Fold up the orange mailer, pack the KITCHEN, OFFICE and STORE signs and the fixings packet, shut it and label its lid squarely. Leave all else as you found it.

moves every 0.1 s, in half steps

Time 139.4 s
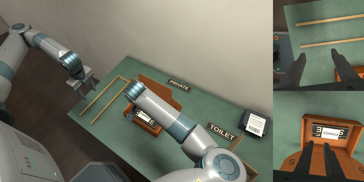C554 R498681344514597519420500560026e541615264 L416679375496600504558499582065e347607418

hold
hold
R517488502497488497500 L527486508500500500496
R534476507493474496504 L558474520
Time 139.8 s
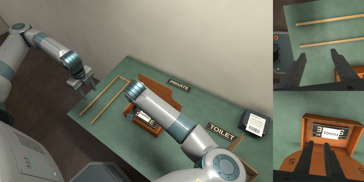C554 R499681344514597519418501558026e541615264 L418679376496600504558499582061e348607418

R553464513487454494500 L597458539501500501500
R565458515481438494503 L622452553503502503496
R567454518478428491500 L638452565503502503500
R566452516477424493500e500468506 L644458570503502503496e619474494
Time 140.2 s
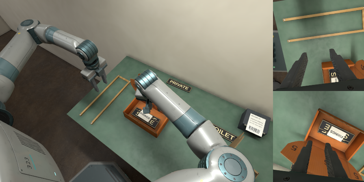C554 R509674347513598513404508528032e542608264 L437672385495600504558500581053e362603418

R560454517477422493500e497456516 L648472569503502503500e625482489
R559458518477420496504e494458519 L652486564503502503496e635488479
R561464519479420497500 L657496558503502503500e642498471
R562472521479420497500 L656506554504502501496e641504466
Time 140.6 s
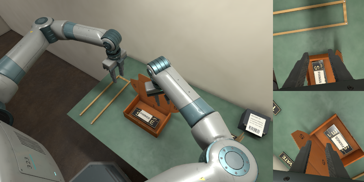C554 R519668350510599506402511484036e541601266 L461670395492600505559501581045e382601416

R563482522480420498500 L631522545504502501500e621514464
R565492523482420500500 L599538533504502501496e590520468
R565506526482422502500 L558536520
R564520528482424502500 L526522510503500497495
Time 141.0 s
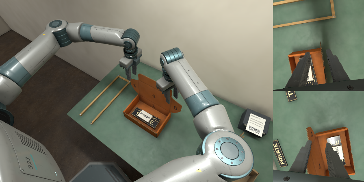C554 R530668354509600499418506443036e540599270 L477675400490599506560501580036e399603411

R552540523485432502500
R538550518487442502500 L500502500
R522542509492462500500
hold
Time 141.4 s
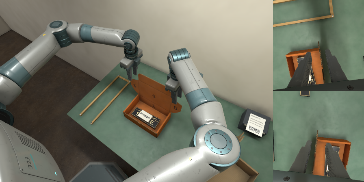C554 R536675357508600494438500421036e537602275 L478675401492599506560500580036e399603410

hold
hold
hold
R499498499
hold
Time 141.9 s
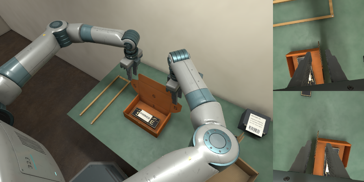C554 R536675357508599494440500420036e537603276 L478675401492599506560500580036e399603411

hold
R503520497500498500500 L499520499
R505542494 L497542500
R510562492501498499500 L497562500
R511568494501500499494e497538500 L499568501501500499494
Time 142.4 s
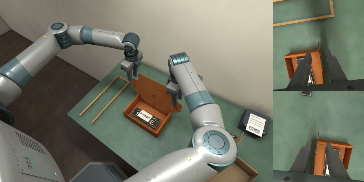C554 R537680357509599494441500420036e537606276 L477681401492599506560500580036e399606410

R508564494e497532497 L499562501
R505552494501500499468 L497552500501500499470
R503536494 L496534499
hold
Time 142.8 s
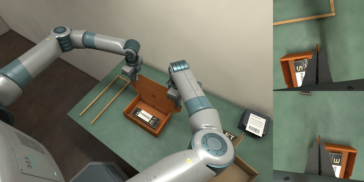C554 R538688356509599495441501420002e537610275 L478688401493599507560499580002e399610410

hold
hold
L499518501499500501500
R501516499499504501500 L497518500499498501500
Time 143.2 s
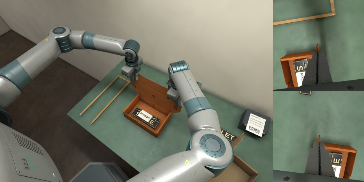C554 R538688356509599495441501419002e536610276 L477688401493599507560499580002e399611410

R500518494500516500500 L496520496499484501500
R494518489501534501500 L492520490500466500500
R488518484501558501500 L489520482500442500500
R481518480501580501500 L487520475500420500500e499518499
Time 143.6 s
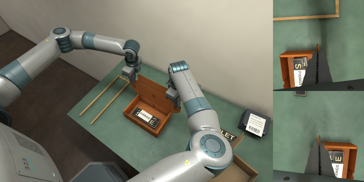C554 R537688355509599494430502429002e537611275 L477688400492599506547498588002e399611410

R475518480500596503500 L488520468499406501500e503520497
R468518482500604503500 L492520464497396500500e506518497
R465516488500608503500e499516499 L497518462497392500500
R463516491500608503500e499514499 L501518460497392500500
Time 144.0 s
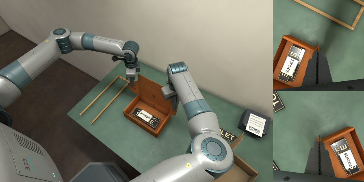C554 R533689353504600492403502474002e537612274 L476688395491600502496498600002e399613410

R463516496500608503500 L506518460497392500500
R462516498500606503500 L511518461497396500500
R462518501506602503500 L511520461500400497500
R463520499511594499500 L511522461502408491500
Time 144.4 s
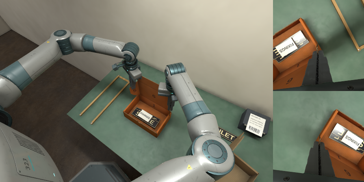C554 R527689352499600494405501531002e537614273 L477689390494600498442499582002e399615410

R463524493520580496500 L506526460509420484500
R465528488526566492500e520524448 L499530459516436479500
R468534479533544487500e523524435 L491536459524456473500
R472540472539526481500 L482542460532474470500
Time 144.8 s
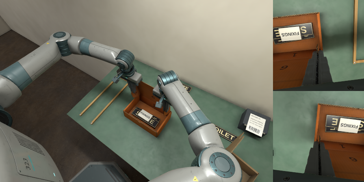C554 R522691351505600508423499564002e541617265 L478691384506600507416501554002e395618411

R471546466544514472500 L477550460541488467500
R472552462548506468500 L474554460545496465500e493546493
R474556463551502465500 L472558462549500463500e502560486
R477558466550500462500 L474560466551502465500e516570477
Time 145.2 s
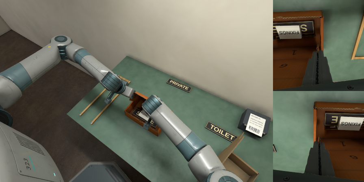C554 R518698346524591534426495567002e544625251 L474698378525591533414505551002e393624410

R480556471548500465500 L477558471549502466500
R480548477544500467500 L483550477544500469500
R485532484531500477500 L486534482531498477500
hold
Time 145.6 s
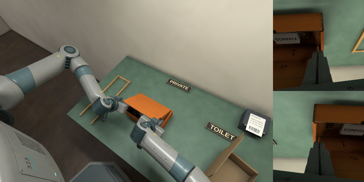C554 R515707343539574554424493564002e541639242 L472707375541574553416507554002e396636406

hold
L497502497
L499502499501500499500
R496498499 L499500499
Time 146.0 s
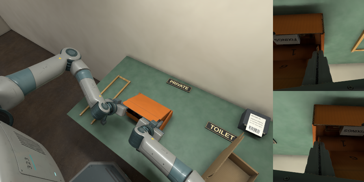C554 R515708342540572557424492564002e541641240 L471707374542572555416508554002e396638405

hold
hold
L497500500500498500511
L494496497
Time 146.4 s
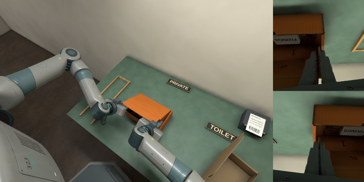C554 R515708342540572556424492564002e541641240 L471707374542572555416508554013e396638405

L485480487
L476462470e511490499
L467446456e517486499
L461444454
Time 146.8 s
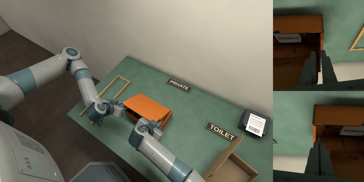C554 R515707342540572556424492564002e541641240 L468702370542572555416508553013e397637405

L456464471
L450490498
L439512529e438498525
L433516547500504503520e415484534
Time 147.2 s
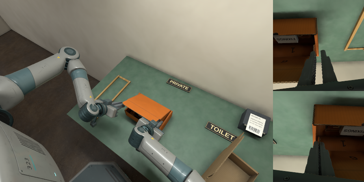C554 R515707342540572556424492564002e541641241 L460700370542572555416508553013e395637406

L449480548501520520500e431432543
L475434540502538540536e461376546
L503402524500554554500e489338539
L519396512499562561514e501332528
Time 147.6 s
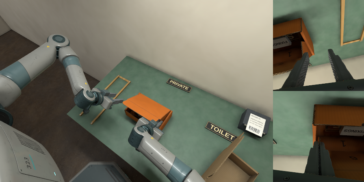C554 R514707342540573556424492564002e541641241 L456691376537580548429491570062e387622413

L531406501496568561500e512340514
L544418493495570557512
L553434486492572554500
L563446481490574550510
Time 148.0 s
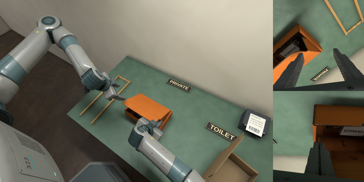C554 R514707342540572556424492564002e541641241 L463679376525591534466476591085e389599414

L568458475488574546500
L571468472487576542500
L573480469485576538500
L576490469482576535500
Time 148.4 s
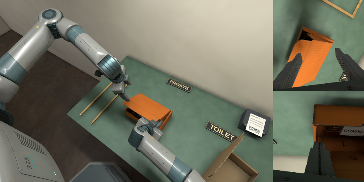C554 R514707342540573556424492564002e541641241 L475674372513597519511480597085e398590410

L579508469480574531500
L579524472479572527500
L568542478480566519500
L550554483484554515500e558546471
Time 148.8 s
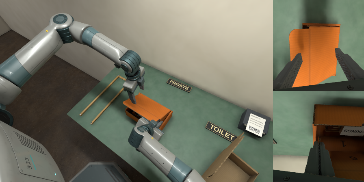C554 R515707342540573556424492564002e541641241 L487678368503600504549495587085e410593405

L525554485489536509500
L505544483
L494528486
hold
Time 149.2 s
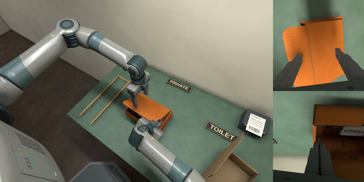C554 R515707342540572556424492564002e541641241 L489685365500600500559500581085e415598402

hold
L497500497
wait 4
L496498502
hold
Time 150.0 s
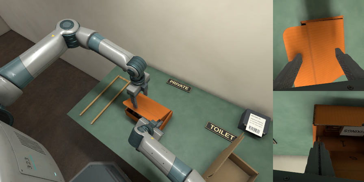C554 R515707342540572556424492564002e541641241 L488686365500600500559500581085e415599402

hold
hold
hold
R499498499503500500511
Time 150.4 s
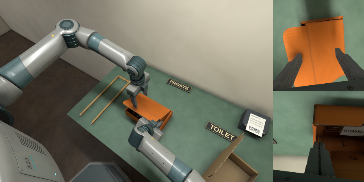C554 R515707342540572556424492564004e541641241 L488686365500600500559500581085e414599403

R498494496
R489480482
R477460469
R468446458e509482487
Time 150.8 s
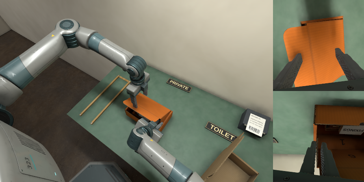C554 R513704339540572557424492564013e541641239 L488686365500600500559500581085e414599403

R468444452e509480487
R488464451e510480474
R512490454
R543512452
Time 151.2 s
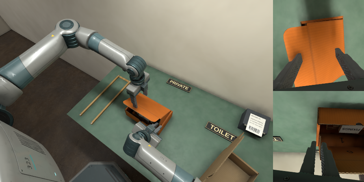C554 R512699332540572557424492564013e543638235 L488686365500600500559500581085e414599403

R564520456499500501515 L496502496
R579498490495496512500e521442435 L489520488500502500500
R581470538490490526519 L483542477500504500500
R570452584486486539500 L477566469
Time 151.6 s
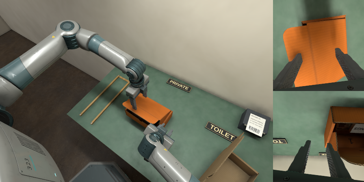C554 R524699331533577555423488562040e545631224 L487689363500600500560500580085e414600403

R551454613484482548512 L473584467
R526466626483482552500 L476594470e504554496
R508482631483480555508 L477598474
R489498632482480556500 L482590481
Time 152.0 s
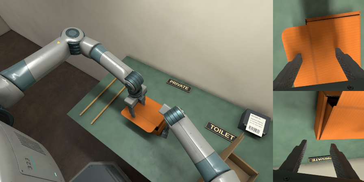C554 R529696351504587549422472556060e548618235 L484704359500600500560500580085e415608402

R473512632480480558500 L485582487
R461526627483482555500 L490562491
R454540617484484550500 L491546495
R452546605487486545500 L494532495
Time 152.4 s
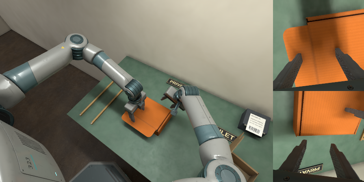C554 R525700371473589538427456553060e542621258 L482714357500600500560500580085e416616401

R454550590489488536500
R460546572492490527500 L497508497
R473534545495494517500
hold
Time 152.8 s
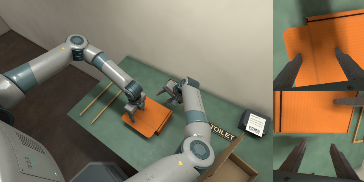C554 R519707382458585532432447551060e531631277 L482715357500600500560499580085e416617400

hold
hold
hold
hold
R485522508 L494504500
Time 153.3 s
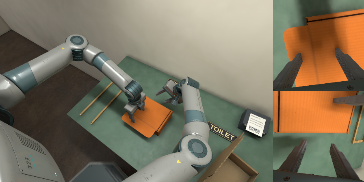C554 R519708382457585532432447551060e530632279 L482715357500600501560499580085e416617400

R471544514e472522531 L492504500
R459566522
R455570524 L492504500501500499500
R454564515 L492510500512500492500
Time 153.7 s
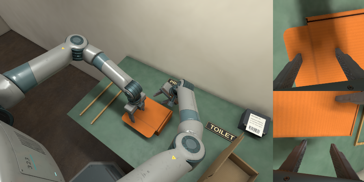C554 R514717385457585532433447551060e526636283 L482715357501600501560499580085e416617401

R458548508 L490516499525500485500
R472530499 L492522500534500477500
R483514498 L493526502538500472503e518514486
L496530504540502471500
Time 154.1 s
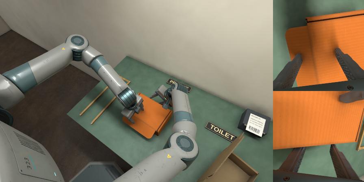C554 R509723386458585532432447551060e523640284 L482717357512598516559480579086e417617400

L496530504538502472520
L493522496
L489506488511500491522
L483496480499500501500
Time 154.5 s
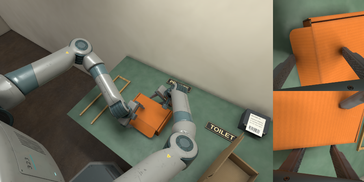C554 R509723387458585532432447551060e523640285 L481720357523593530556462574128e419620397

L482486475490500508500
L489480485488500511500
L500478503488500508500
L514474518488500508500
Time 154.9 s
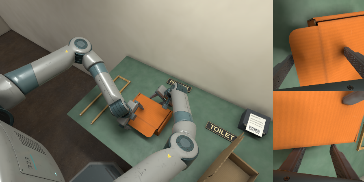C554 R509723386458585532432447551060e523640284 L479718355519595525557468576128e419619398

L520470526489500506500
L524466533e496466507
L525464536497500503487
L526466537503500500500
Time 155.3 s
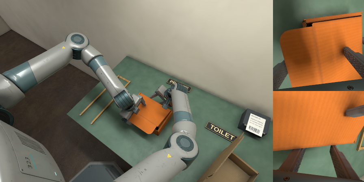C554 R509723387458585532432447551060e523640284 L483713359516597521558474577126e417613400

L527474535507500495476
L521492530508500494500
L512508519507500495490
L509514514506500497490
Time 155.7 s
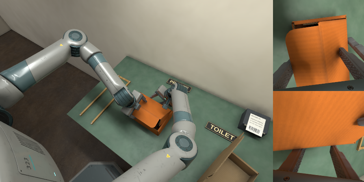C554 R509723387458585533432447551060e523640285 L486708364522594528557465574104e418610400

L508516512504500498490
L503518506500500500490
L500520503493498505496
L499526501480498517500
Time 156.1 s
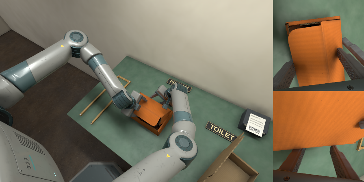C554 R509723387458585532432447551060e523640285 L488708366526591533555458572096e418611400

L499528501466498526500
L497530500459500530500
L493536493454498534500
L486540485458498532497
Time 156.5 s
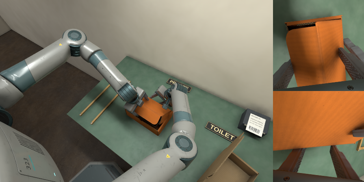C554 R509723387458585533432447550060e523640285 L489708368518596523558471576102e417610401

L479544473459498530500e500528497
L474548469465498527496
L471556466465500527500
L476564470466500529495
